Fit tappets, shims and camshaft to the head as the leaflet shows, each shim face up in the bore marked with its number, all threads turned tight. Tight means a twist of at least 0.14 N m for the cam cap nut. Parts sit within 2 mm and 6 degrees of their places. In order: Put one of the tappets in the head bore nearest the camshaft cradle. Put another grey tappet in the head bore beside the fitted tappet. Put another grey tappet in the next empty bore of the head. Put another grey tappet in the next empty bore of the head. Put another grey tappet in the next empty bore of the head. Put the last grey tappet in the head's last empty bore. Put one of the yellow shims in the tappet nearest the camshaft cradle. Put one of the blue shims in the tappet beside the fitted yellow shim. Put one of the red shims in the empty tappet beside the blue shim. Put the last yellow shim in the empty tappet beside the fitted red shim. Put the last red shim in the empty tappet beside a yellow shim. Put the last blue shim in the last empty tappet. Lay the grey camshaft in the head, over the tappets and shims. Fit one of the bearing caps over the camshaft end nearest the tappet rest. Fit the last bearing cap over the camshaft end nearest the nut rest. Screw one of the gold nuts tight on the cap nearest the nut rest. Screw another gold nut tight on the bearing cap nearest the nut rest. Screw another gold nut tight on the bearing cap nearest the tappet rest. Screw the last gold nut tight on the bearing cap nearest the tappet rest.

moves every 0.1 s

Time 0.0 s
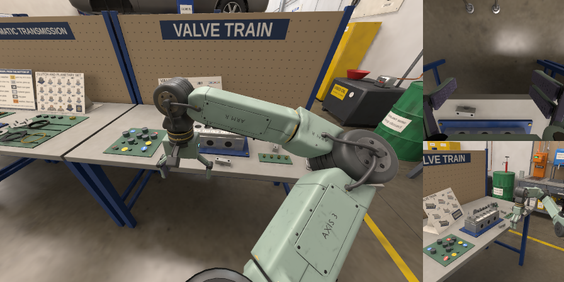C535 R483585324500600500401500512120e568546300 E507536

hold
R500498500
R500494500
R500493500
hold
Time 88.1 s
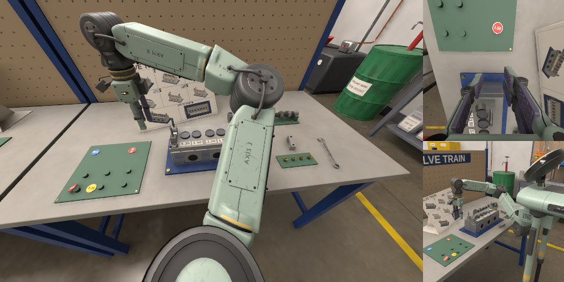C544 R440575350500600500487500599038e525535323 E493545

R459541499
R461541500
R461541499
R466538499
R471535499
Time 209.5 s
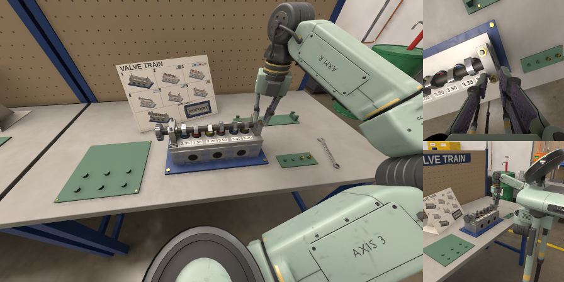C544 R544569349500600500597500476022e579542273 E493545

R499500500500438500500e500499499
R499500500500438500500e500500499
R499500499500437500500e500500500
R499500498500438500500e500499498
R499500499500438500500e501502500
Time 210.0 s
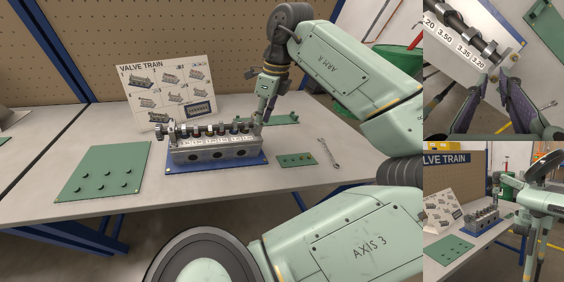C544 R544569349500600500566500575022e579541273 E493545

R500500499500437500500e500500499
R500501499500439500500e500500500
R500500499500437500500e501501499
R500500499500438500500e500499498
R501500499500438500500e501502500
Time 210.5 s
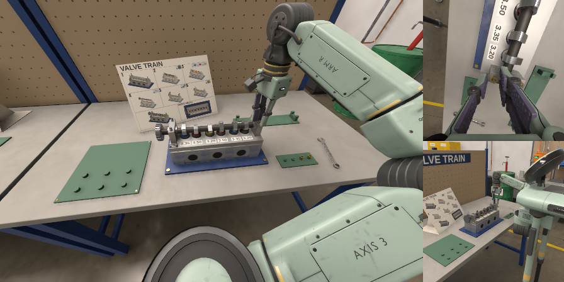C544 R544569348500600500454500589022e579541272 E493545

R501500499500439500500e501501498
R501500500500437500500e501501500
R501500500500439500500e500500499
R501500500500442500500
R501500500500463500500
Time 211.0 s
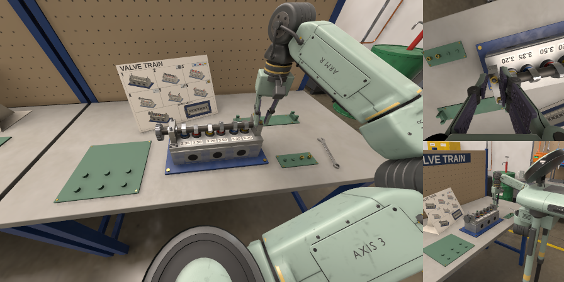C544 R544569348500600500400500505022e580543273 E493545

R500500500500485500500
hold
hold
R500500500500500500488
hold
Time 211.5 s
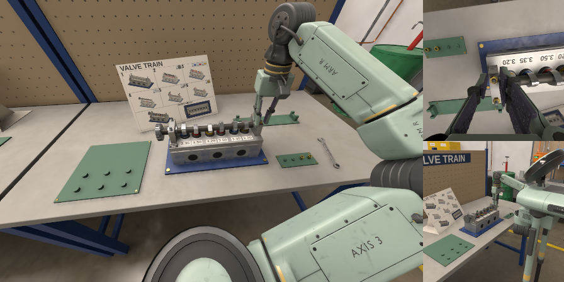C544 R544569348500600500400500499020e580545274 E493545

hold
hold
hold
hold
R500500500500513500500e498491495
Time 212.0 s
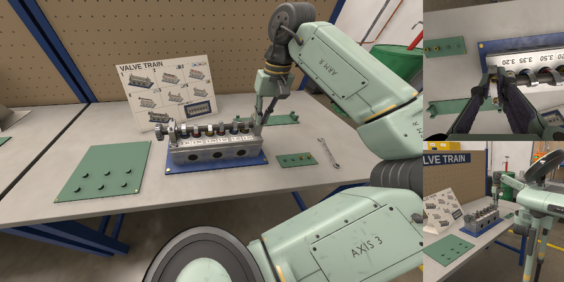C544 R544569348500600500400500500013e580545274 E493545

R500500500500537500500
R499500500500555500500e496485492
R499500500500561499500e497492497
R500500501500561500500e499497500
R500500501500561500500e499499502
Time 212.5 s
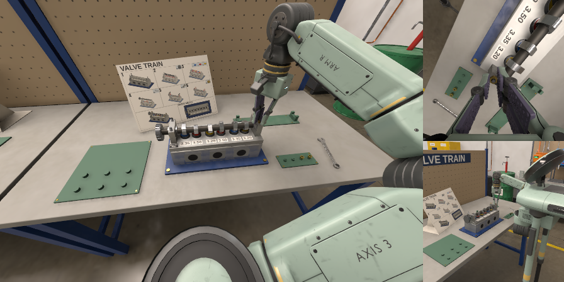C544 R544569348500600500443500582013e579540271 E493545

R500500501500562500500e500500501
R500500501500562500500e500501501
R500500501500561500500e500501501
R501500501500562500500e500502501
R501500500500562500500e500501501
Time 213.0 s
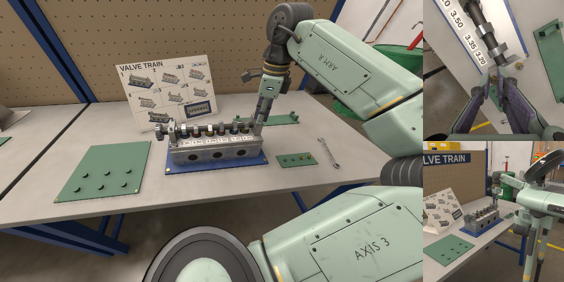C544 R544569349500600500547500588013e579540272 E493545

R501500500500562500500e500500500
R501500500500561500500e500499500
R501500500500561500500e500500500
R501500500500562500500e500500500
R501500500500563500500e500501500
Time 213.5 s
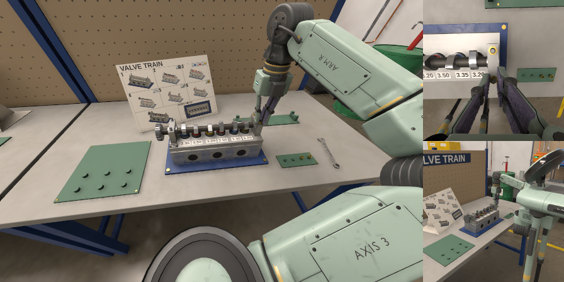C544 R544569349500600501599500510013e579540272 E493545

R501500499500561500500e500500500
R501500499500561500500e500500500
R501500499500561500500e500499499
R501500499500561500500e500500500
R500500499500563500500e501501500
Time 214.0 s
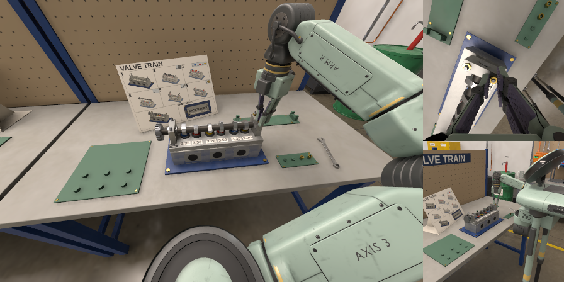C544 R545569349501600500546500411013e579540272 E493545

R500500499500562501500e501501500
R500500499500562501500e500500499
R500500499500563500500e500500499
R500500499500549500500
R500500500500525500500
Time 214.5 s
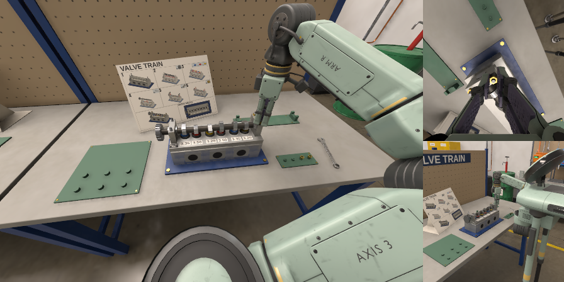C544 R545569348500600500453500412013e579540271 E493545

hold
R500500500500501500500
hold
hold
R500500500500500500510
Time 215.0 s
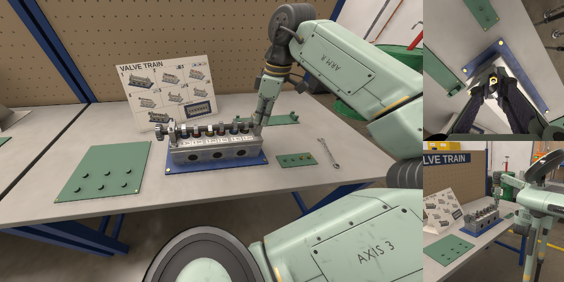C544 R545569348500600500451500413013e579539270 E493545

R500500500500500500508
hold
hold
R500500501500487500500
R500500501500464500500
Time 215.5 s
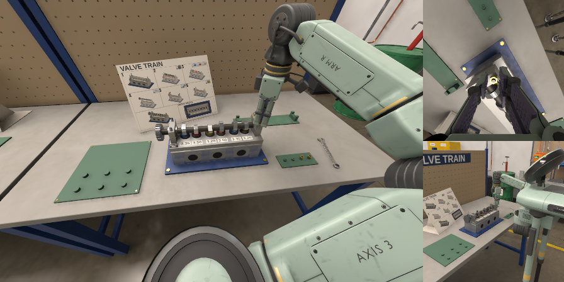C544 R545569349500600500462500407021e579539271 E493545

R500500501500446500500e502509506
R500500501500439500500e500500501
R500500501500438500500e499499502
R499500501500439500500e499499501
R499501501500439500500e500502502
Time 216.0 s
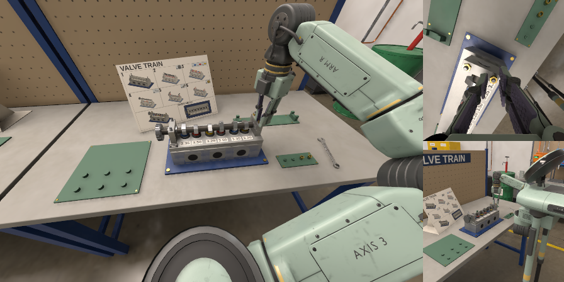C544 R544569349500600500562500422021e579541272 E493545

R499500501500438499500e499499501
R499500500500437500500e500499500
R499500500500437500500e500500501
R499500500500437500500e500498499
R499500500500437500500e500502501
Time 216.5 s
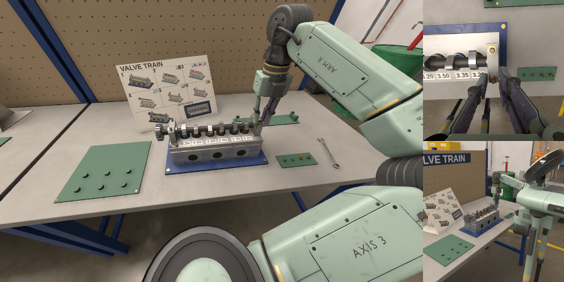C544 R544569349500600500598500520021e579542273 E493545

R499499499500438500500e500500499
R499500499500438500500e500501500
R499500499500438500500e500499499
R499500499500438500500e500499498
R500500499500437500500e501501500
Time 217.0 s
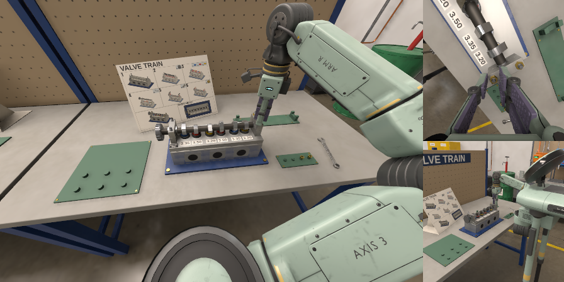C544 R544569349500600500539500592021e579541273 E493545

R501500499500437500500e500499498
R500500499500437500500e501502500
R500500499500439500500e500500499
R501500499500438500500e500499499
R502500499500438499500e501502500
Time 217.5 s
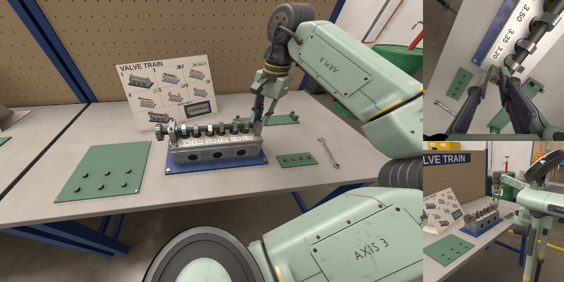C544 R544569348500600500427500569021e579542272 E493545

R501500499500437499500e500499499
R501500500500439500500e501503502
R501500500500451500500
R501500500500474500500
R499501500500492500500
